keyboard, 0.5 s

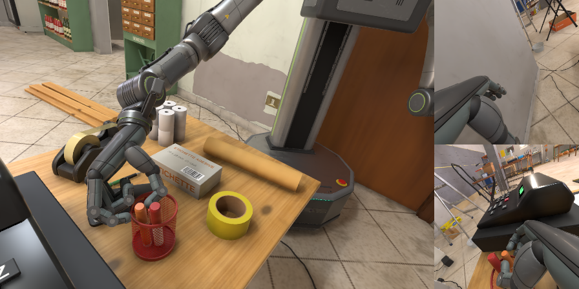R -82 310 266, 58 62 -52, -73 13 -67, 12, tips 21 34 128, 21 77 130, 8 52 88, -12 48 77, -26 46 70. L 786 257 419, 0 100 0, -3 0 100, 114, tips 18 13 147, 25 -124 148, 5 -125 149, -15 -125 145, -33 -123 122. Camera 875, 7 51 86, 99 -14 0

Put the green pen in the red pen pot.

R> a3 r41 w4 i1 e1 thumb 0 -1 0
